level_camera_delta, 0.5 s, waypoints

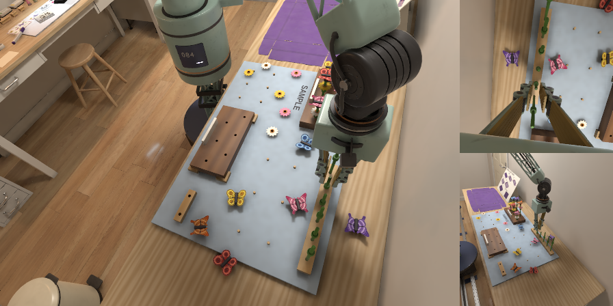R 165 609 297, 0 100 0, -92 0 40, 19. Base. Camera 1531, -13 83 54, 99 15 0

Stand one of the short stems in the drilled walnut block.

R500503500500499500488 B500500500
